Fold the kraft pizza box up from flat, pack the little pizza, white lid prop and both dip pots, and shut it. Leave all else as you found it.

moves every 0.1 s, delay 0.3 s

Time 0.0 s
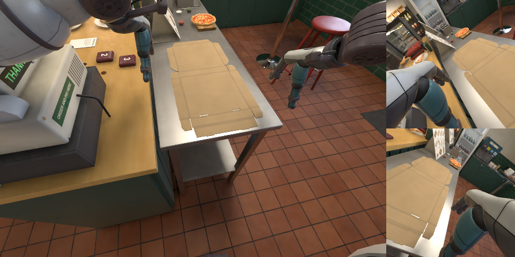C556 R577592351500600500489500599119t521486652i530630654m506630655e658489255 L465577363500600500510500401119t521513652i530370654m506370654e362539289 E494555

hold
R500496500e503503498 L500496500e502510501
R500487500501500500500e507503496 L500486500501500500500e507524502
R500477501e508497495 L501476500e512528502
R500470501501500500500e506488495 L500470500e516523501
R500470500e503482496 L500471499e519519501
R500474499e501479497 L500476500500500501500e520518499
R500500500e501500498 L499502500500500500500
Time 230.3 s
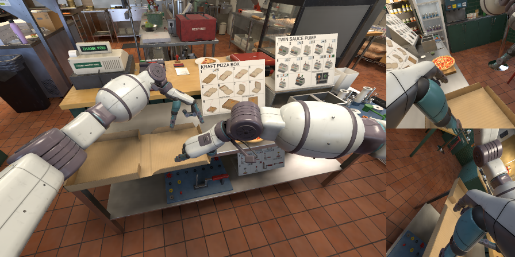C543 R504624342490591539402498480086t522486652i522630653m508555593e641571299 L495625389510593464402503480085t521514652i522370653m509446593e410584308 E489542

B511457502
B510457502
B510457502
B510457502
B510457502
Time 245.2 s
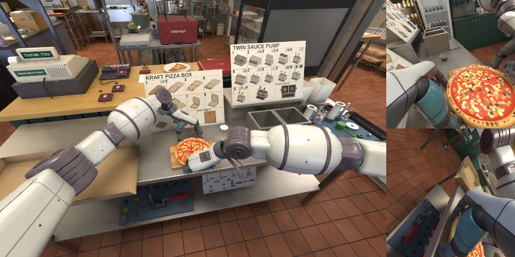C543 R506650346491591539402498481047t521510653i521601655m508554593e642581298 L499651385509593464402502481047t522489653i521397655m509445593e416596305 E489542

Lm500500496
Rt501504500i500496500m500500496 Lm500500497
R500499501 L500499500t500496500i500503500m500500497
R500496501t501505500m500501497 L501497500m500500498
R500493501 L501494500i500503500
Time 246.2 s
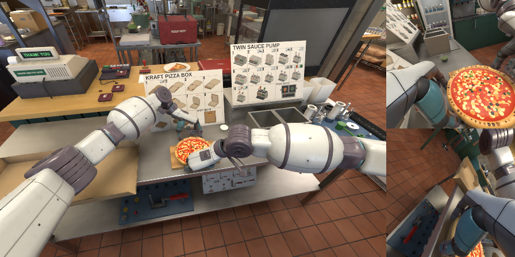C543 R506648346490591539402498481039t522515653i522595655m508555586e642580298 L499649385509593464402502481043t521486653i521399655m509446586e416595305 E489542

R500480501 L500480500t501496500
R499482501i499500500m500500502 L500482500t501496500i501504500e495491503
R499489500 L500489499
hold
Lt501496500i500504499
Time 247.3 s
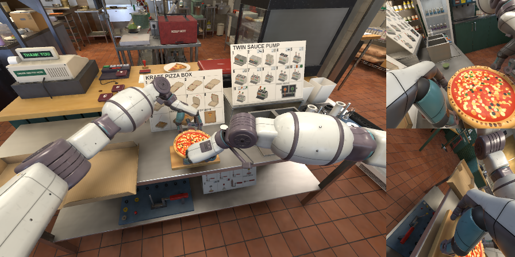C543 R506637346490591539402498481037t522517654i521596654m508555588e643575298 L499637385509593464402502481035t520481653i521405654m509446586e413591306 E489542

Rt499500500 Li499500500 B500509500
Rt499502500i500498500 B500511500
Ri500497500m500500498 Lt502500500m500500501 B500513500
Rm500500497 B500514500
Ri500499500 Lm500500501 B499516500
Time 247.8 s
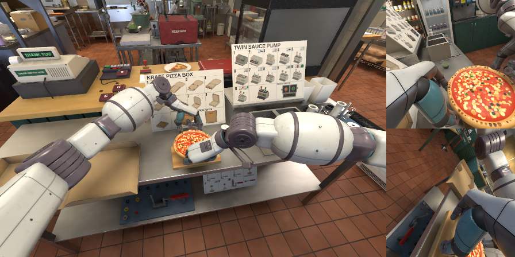C543 R506637346490591539402498481038t522517653i522596654m508555590e643575298 L499637385509593463402502481035t520481653i522404654m509446589e413591306 E489542

Rt499501500 Lt501500500 B499519500
Rt499500500 B499521500
Ri500501500m500500501 B500523500
Rm500500502 B500524500
B500526500
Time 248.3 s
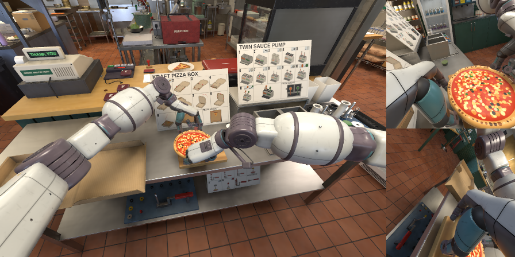C543 R506637346490591539402498481037t522517653i522595654m508555587e643575298 L499637385509593463402502481036t521481653i521403654m509446591e413591306 E489542

Rm500500502 Lm500500501 B500528500
Rt500499500 B499530499
B499531499
Rm500500501 B499533500
Rt499500500 B500534500
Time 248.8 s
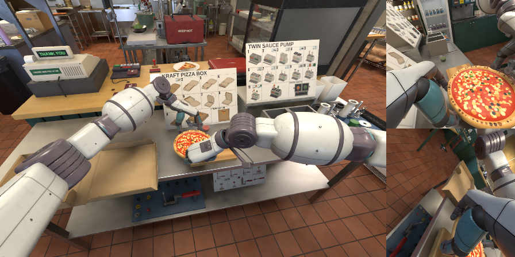C543 R506637346490591539402498481037t522517653i522596654m508555589e643575298 L499637385509593463402502481036t521481653i521403654m509446591e413591306 E489542

Rt499501500 B500536500
Rt499502500i500499500m500500499 B499537500
Rm500500498 B499538500
R500499499 B499539500
B500540500
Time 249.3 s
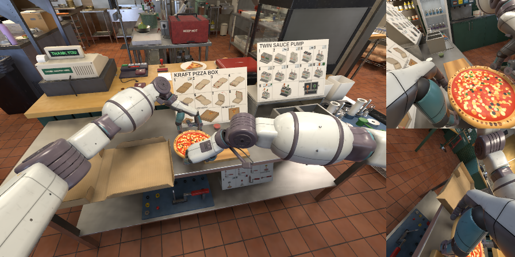C543 R506637346490591539402498481038t522517653i522596654m508554591e643575299 L499637385509593464402502481036t521481653i521403654m509446591e413591306 E489542

Rt499500500 B499541500
Ri499500500 B499541499
Rm500500501 B499542499
B500543500
Rt500499500 B499544500
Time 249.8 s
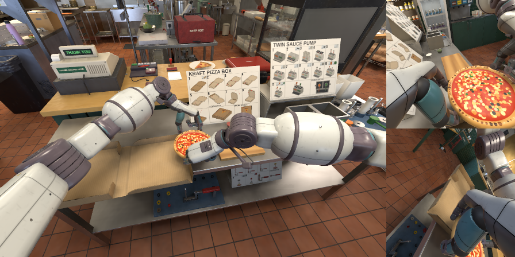C543 R506636346490591539402498481037t522517653i522595654m508554589e643575299 L499637385509593464402502481036t521481653i521403654m509446591e413591306 E489542

Rm500500501 B499544500
Ri500501500 B499544500
B500544500
B499544500
Rt499502500i500498500 B499544499
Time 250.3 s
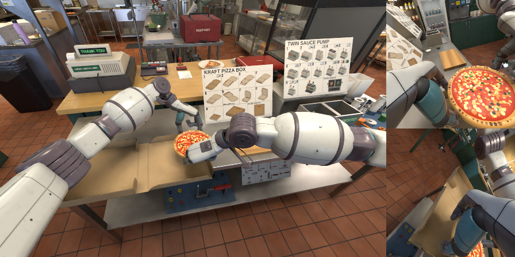C543 R506637346490591539402498481038t522517653i521596654m508554590e643575298 L499637385509593463402502481036t521481653i521403654m509446591e413591306 E489542

Rt499503500i500497500m500500498 B499544500
Rm500500497 B500544500
B499544500
Rt499500500i500499500 B499543499
Ri500501500 B499543499
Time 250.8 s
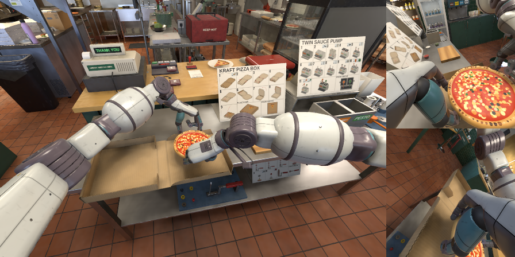C543 R506637346490591539402498481037t522517653i521596654m508554590e643575298 L499637385509593464402502481036t521481653i521403654m509446591e413591306 E489542

Rm500500501 B500542500
B500541500
Rt500499500m500500502 B499540500
B499539500
Ri500501500m500500502 B499538500
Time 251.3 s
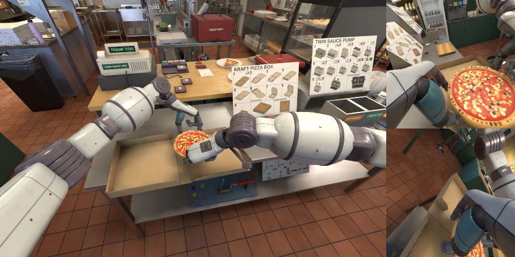C543 R506636346490591539402498481037t522518653i522595654m508554587e643575299 L499637385509593464402502481036t521481653i521403654m509446591e413591307 E489542

B499536500
B499535500
B500534500
Rt499501500i500499500 B500533499
Rt499502500i500498500m500500499 B500531499
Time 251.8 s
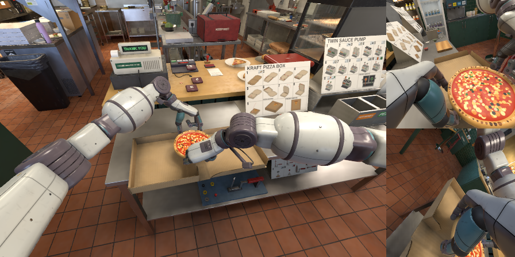C543 R506636346490591539402498481038t522517653i522596654m508554590e643575299 L499637385509593464402503481036t521481653i521403654m509446591e413591307 E489542

Rm500500498 B499529500
Ri500499500 B499528500
Rt499500500 B499526500
B500524500
Ri500501500m500500501 B500522500
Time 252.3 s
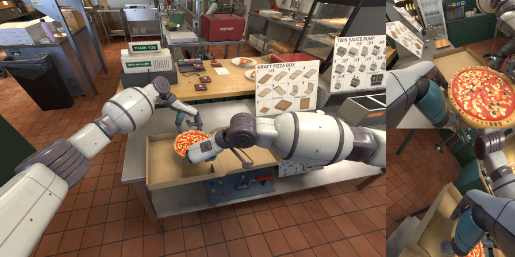C543 R506637346490591539402498481037t522518653i522595654m508554589e643575298 L499637385509593464402503481036t521481653i521403654m509446591e413591306 E489542

B500521500
Rt500499500 B500519500
Rm500500501 B500517500
B499514500
Rt499500500 B499512500
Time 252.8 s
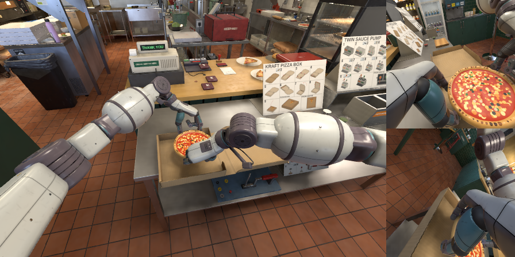C543 R506637346490591539402498481037t522517653i522596654m508554589e643575298 L499637385509593464402503481036t521481653i521403654m509446591e413591306 E489542

Rt500502500i500498500 B500510500
Rm500500498 B500508500
Rm500500497 B500506500
B500504500
Rt499501500
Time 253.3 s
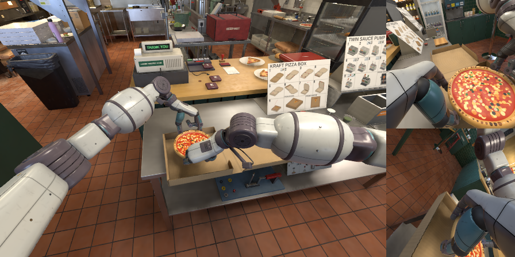C543 R506636346490591539402498481038t522517653i522596654m508554590e643575299 L499637385509593464402503481036t521481653i521403654m509446591e413591307 E489542

Rt499500500i499500500
Rm500500501
Ri500501500m500500502
hold
Rt499500500m500500502
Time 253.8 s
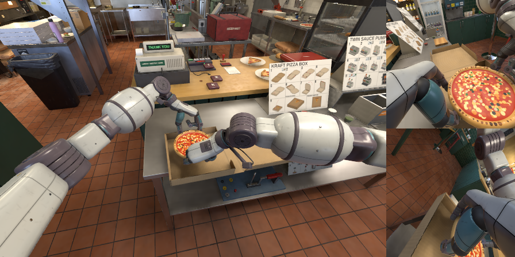C543 R506636346490591539402498481037t522517653i522595655m508554587e643575299 L499637385509593464402503481036t521481653i521403654m509446591e413591306 E489542

hold
hold
Rm500500501
hold
Ri500499500
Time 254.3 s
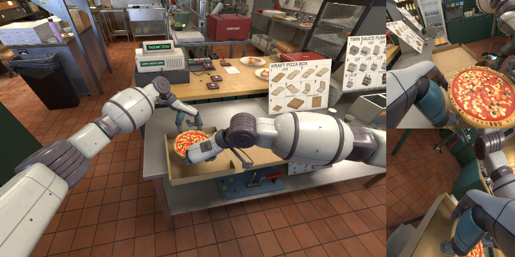C543 R506637346490591539402498481037t522517654i522596655m508554590e643575298 L499637385509593464402502481036t521481653i521403654m509446591e413591306 E489542

R499503500m500500499 L499503500
R498509500 L498509500
R496514500 L496514501
R495516501 L496516501
R496515501 L496516501
R497515501 L497516500
R498514500i500501500m500500501 L497514500
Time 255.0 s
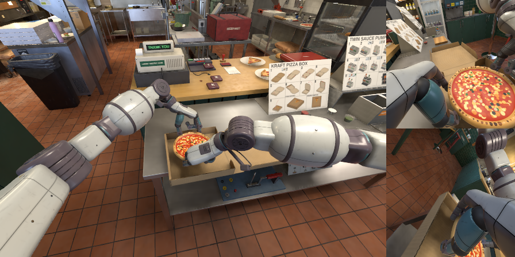C543 R505640346490591539402498481037t522517654i522596655m508554590e642577299 L498641385509593463402502481036t521481653i521403654m509446591e413592306 E489542

R498514500 L499513500
R499511500 L499511500
R500509500i500499500 L500509500
R500505500t500502500i500498500m500500499 L500506500
R500503499m500500498
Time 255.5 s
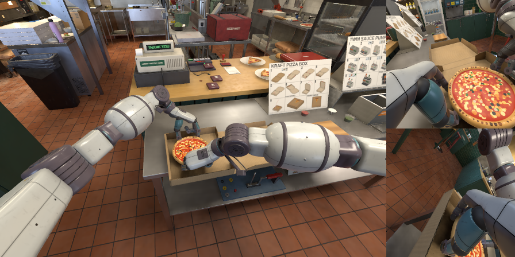C543 R504648346490592539402498481038t522517654i522596655m508554590e640581299 L497648386510593463402503481036t521481653i521403654m509446591e415595305 E489542

Rm500500497 L500503500
R500502499500500501500 L500503501
R500502499t501501500i499500500
Ri499501500m500500501 L500503501
R500502499t502500500 L500503501
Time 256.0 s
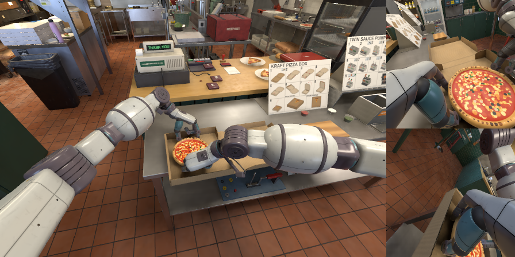C543 R504650346491591540402499481037t520517653i522595655m508554588e640582299 L496650386509593464402502481036t521481653i521403654m509446591e416596305 E489542

Ri500501500m500500502
R500502499 L500502501
L500502501
R500501499m500500501 L500502502
R500501499 Lt497500500i500499500m500500502
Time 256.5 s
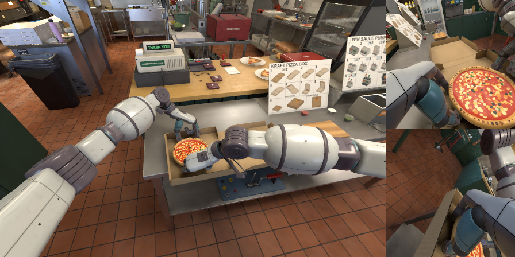C543 R504650346490591540402498481038t519517653i521596655m508554589e640582299 L496650387509593463402502481036t523481653i521403654m509446591e416595306 E489542

R501501498m500500501
L500502502t496500500
R500501498
R500501498 L499503503t495500500
R500496498i500501500 L499497503t495504500i500496500
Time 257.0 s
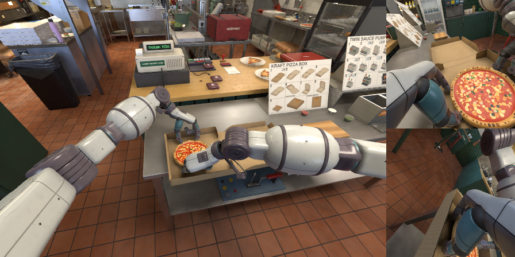C543 R504650345490591540402498481038t519517653i521596655m508554590e640582299 L496650387509593463402502481037t524482653i521403654m508446593e417595306 E489542

R500485499t502497500i500505500m500500501 L499486503t494508499i500493500
R500472499t501494500i500509500m500500502 L499473503t497511499i500492500e492487504
R501464497t500493500i500509500m500500502 L499463503t501506500e492482505
R501462494 L499460503t502502500e495481506
R502461494 L500460504t502500500e498481507
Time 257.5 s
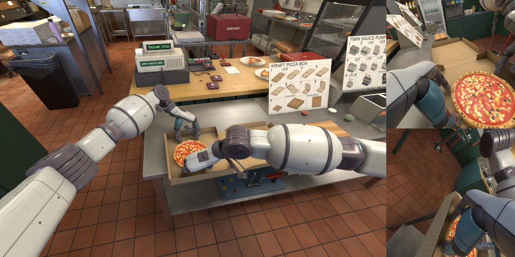C543 R504646344490591540402498481041t521515653i521599655m508554591e641581298 L496647388509593463402502481045t519487653i521398655m508446593e417594306 E489542

R502462495 L499462506
R501465497 L499465505t501500500
R500473499e501486504 L500472502
R500486499 L500485500
hold
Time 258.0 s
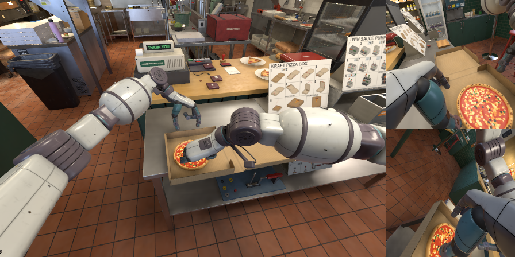C543 R505627342490591540402497481050t521510653i521606655m508554593e644574299 L496627390509593464402502481051t521491653i521394654m508446593e414585309 E489542

L500501500
hold
hold
hold
R500500499
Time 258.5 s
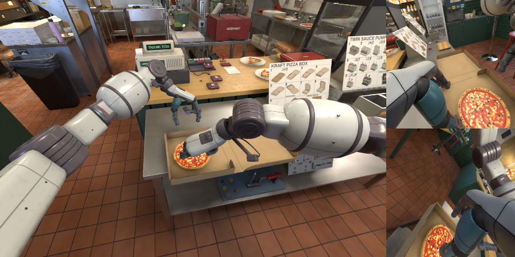C543 R505621341490591540402497481050t521509653i521606655m508554593e644570299 L496622390509593464402502481051t521491653i521394654m508446593e414582310 E489542

R501500498
R501500498
hold
hold
hold
Ri500501500m500500501
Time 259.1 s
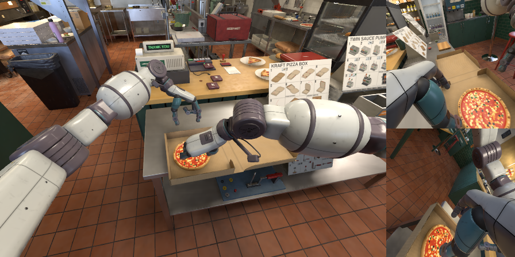C543 R505621341490591540402497481050t521509653i521606655m508554593e644570299 L496622390509593464402502481051t521491653i521394654m508446593e414582310 E489542

Rt500495501i502507501m500501511
Rt500487500i506510501m499515539
Rt500481499i509517500m499541555
Rt501482498i508516498m501565546
Ri507511498m502559523
Rm502537505
Rt500499500m501516500
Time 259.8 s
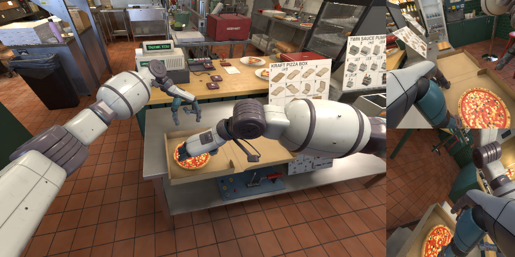C543 R505621341490591540402497481075t521497654i527618656m507568632e644570299 L496622390509593464402502481051t521491653i521394654m508446593e414582310 E489542

hold
hold
B500499500
B499496500
B498492500
B497487500
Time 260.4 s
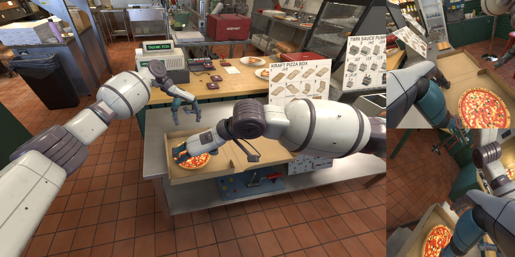C543 R505621341490591540402497481119t522486652i534628654m509630655e644570299 L496622390509593464402502481051t521491653i521394654m508446593e414582310 E489542

R502500500500500500500 B496482499
B495477499
R501500500 B495473499
B494470500
B493467500
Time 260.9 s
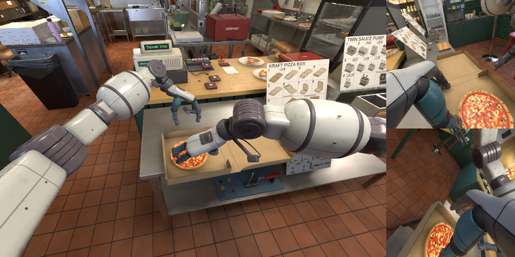C543 R505621341490591540402498481119t522486652i534628654m509630655e645570299 L496622390510593464402503481051t521491653i521394654m508446593e414582310 E489542

B492465500
B492463499
B492461499
B492459499
B491459499
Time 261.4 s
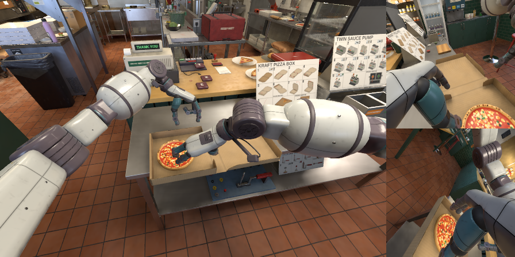C543 R505621341490591539402498481119t522486652i534628654m509630655e644570299 L496622390509593463402502481051t521491653i521394654m508446593e414582310 E489542

B491459499
B491460499
B492461499
B492462499
B493464499
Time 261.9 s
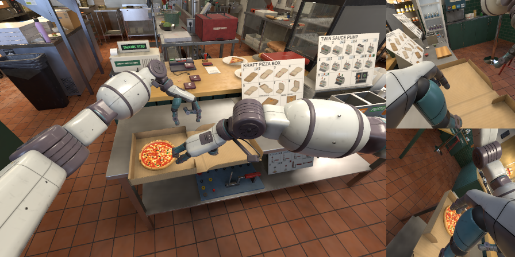C543 R505621341490591539402497481119t522486652i534628654m509630655e644570299 L496622390509593463402502481051t521491653i521394654m508446593e414582310 E489542

B493467500
B494471500
B495474500
B496478499
B496482499
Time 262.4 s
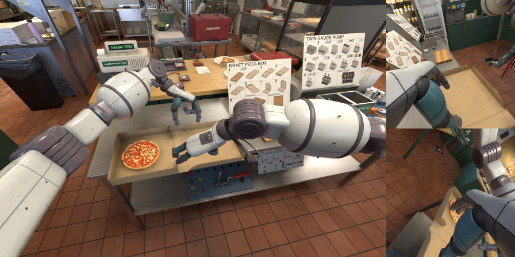C543 R505621341490591539402497481119t522486652i534628654m509630655e644570299 L496622390509593464402502481051t521491653i521394654m508446593e413582310 E489542

B497487500
B498491500
hold
hold
hold
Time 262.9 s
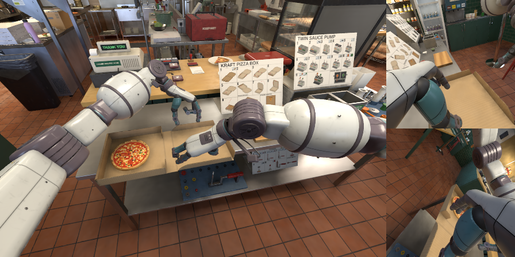C543 R505621341490591539402497481119t522486652i534628654m509630655e644570299 L496622390509593463402502481051t521491653i521394654m508446593e413582310 E489542

R510486508t500508501i500497500m500497499 L483492495
R522474517500501500500t500511501i500493500m500494499 L467484488
R533474525500507502500t499513501i500491500m500491500 L450482483503497500500
R536486527499515503500t499511500i500493499m500490500 L444489479505495500500e442504469
R537495529498522504500t500511500i500493499m500489500 L438494478506494500500e438504463
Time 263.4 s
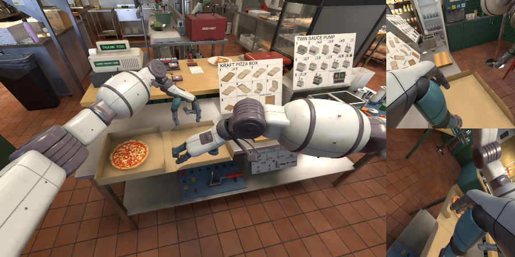C543 R506620341490591539402498481119t522488652i534627655m509629655e645569298 L494621389509593463402502481051t521491653i521394654m508446593e413582309 E489542

R535497530499525505500t500511500i500491500m500489500 L438494478506494500500e442502461
R535500529499526505500t500511500i500490500m500489500 L439496478505493500500
R535501528499527505500t500511500i500489500m500489500 L439495478506493501500
R535501528499527505500t500510500i500489500m500489500 L439497478506494501500
R535502528499527505500t500503500i500489500m500489500 L439497478506494500500e456497455
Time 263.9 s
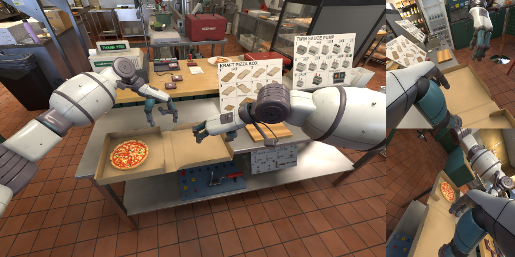C543 R524612355495592540401492507085t521507653i534613655m509614654e655562288 L467616381511596473404504474051t521491653i521394654m508446593e385584294 E489542

R535502528500527505500t500502500i500495500m500495500 L439497478506494500500
R535503529500527505500t500502500i500496500m500495500 L439497478506493501500
R535503529500527505500 L440498478506494501500
R535503529499527505500i500497500m500498500e501499497 L440498478506494500500e469492451
R535504529499527505500t501510499i500494499m500495499 L440498478506494500500e471490451
